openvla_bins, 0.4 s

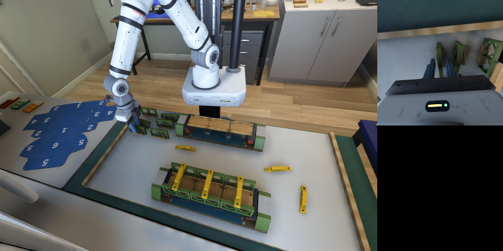R -237 9 793, 10 69 72, 30 -71 64, 24. Camera 599, -10 -69 -72

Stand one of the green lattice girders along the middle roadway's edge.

128 128 128 128 128 128 1
